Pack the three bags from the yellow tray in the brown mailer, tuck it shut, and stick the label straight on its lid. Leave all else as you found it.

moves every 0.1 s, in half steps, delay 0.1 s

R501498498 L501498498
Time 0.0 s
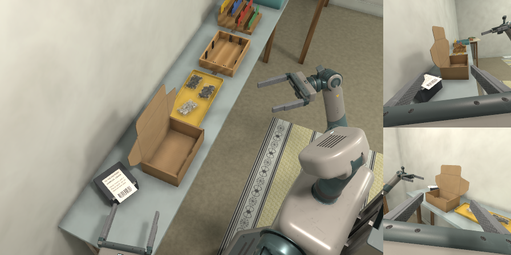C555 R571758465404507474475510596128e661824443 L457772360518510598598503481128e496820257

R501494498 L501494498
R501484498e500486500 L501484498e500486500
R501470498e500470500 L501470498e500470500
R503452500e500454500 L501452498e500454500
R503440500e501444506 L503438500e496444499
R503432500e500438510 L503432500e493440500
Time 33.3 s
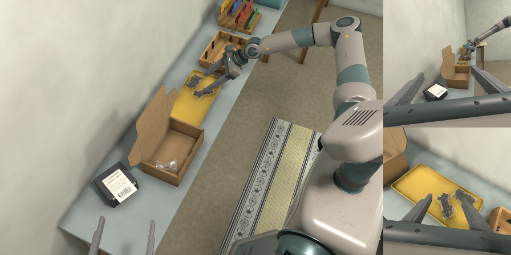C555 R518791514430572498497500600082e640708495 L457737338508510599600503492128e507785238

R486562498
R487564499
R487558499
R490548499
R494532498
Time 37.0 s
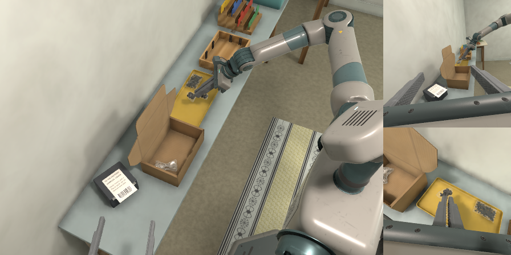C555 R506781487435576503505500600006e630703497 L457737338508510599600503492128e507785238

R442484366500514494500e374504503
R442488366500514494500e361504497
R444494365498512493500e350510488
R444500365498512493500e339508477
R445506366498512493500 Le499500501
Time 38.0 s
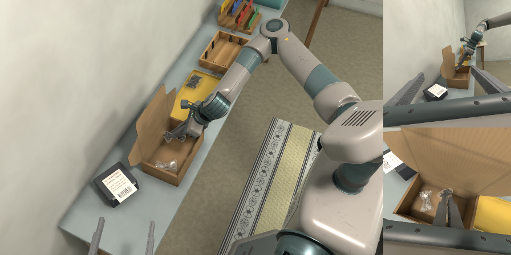C555 R484779437444581513523500597006e574706490 L457737337508510599600503492128e508785238

R501498493500502500500
R503498500
R503498500
hold
hold
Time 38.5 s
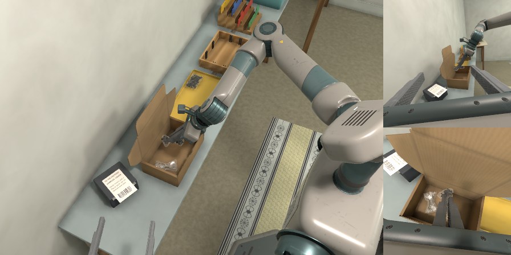C555 R482779432444582514524499597006e571707488 L457737337508510599600503492128e508785238

hold
hold
hold
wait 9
R497522500
R493550502
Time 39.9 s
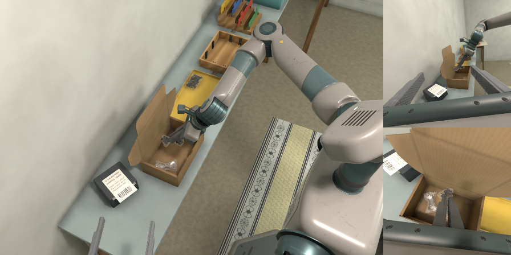C555 R482779432444582514524499597006e570707488 L457737337508510599600503492128e508785238

R489582504e491552492
R485598505e489562488
R485600505e491566486
R485596505e491560486
R489580504
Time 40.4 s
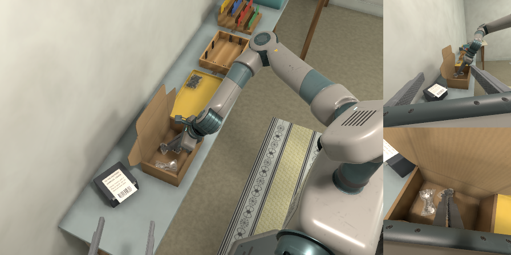C555 R479796433445582514524499597006e569717487 L457737337508510599600503492128e508785238

R492560503
R496536502
R500516500500500500529
hold
hold
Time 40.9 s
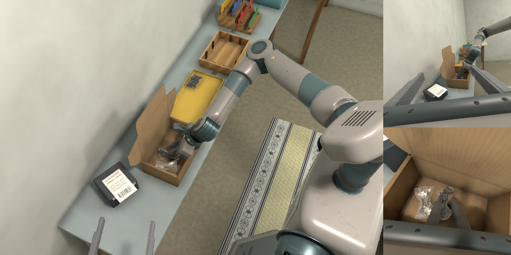C555 R477806434444582514524499597034e568724485 L457737337508510599600503492128e507785238

hold
hold
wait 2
R501500501
R503500503
hold
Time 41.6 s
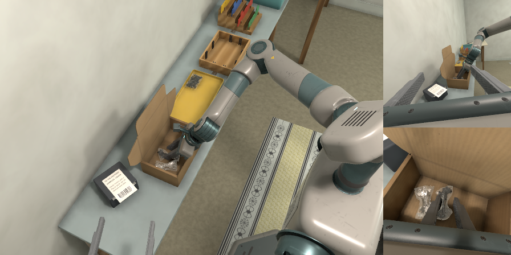C555 R477807433445582514524499597035e568725485 L457737337508510599600503492128e507785238

hold
hold
R506472500
R511444499
R517406496e508444515
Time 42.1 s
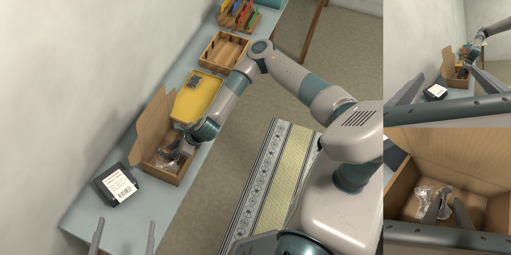C555 R478805434445582514524499597035e568724485 L457737337508510599600503492128e507785238

R525384498500502500500e511426518
R533378514500510500500e520424520
R545390537500522500500e530430521
R552422562500534500500
R556450579501542501503
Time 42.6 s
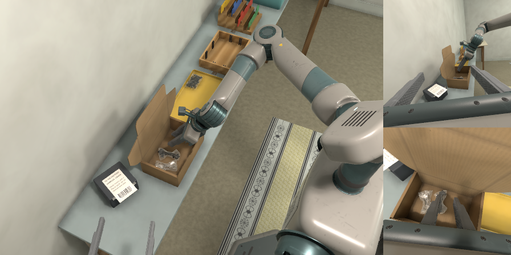C555 R484783437445582518531500595035e572711489 L457737337508510599600503492128e508785238

R558472589501548501500
R559480593503550500500e541494515
R557484593500550500500e539490513 Le499498501
R554488596503550500503e536488513
R550494598503550500500
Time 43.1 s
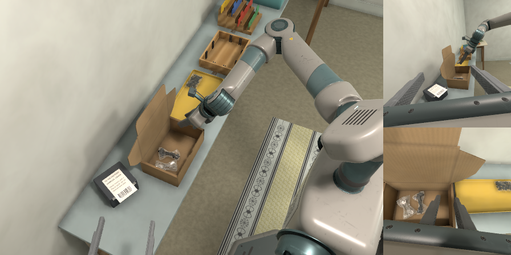C555 R495778455454581535560500580041e581708492 L457737337508510599600503492128e508785238

R543496599503552500500
R536502604501552501500
R532510606501550501504
R525516608501550501500e511506502
R519520611503550500500
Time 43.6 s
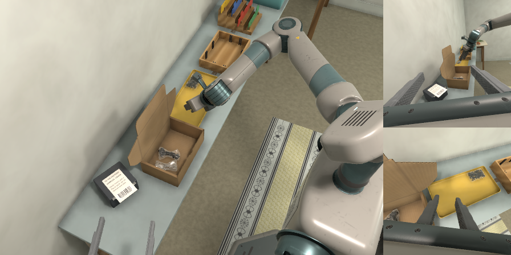C555 R503778476469581550585499553045e588708495 L457737337508510599600503492128e507785238

R514524611503550500500
R512526610501550501504
R512526610501550501500
R513524613501550501500
R514526611501550501500e475516492
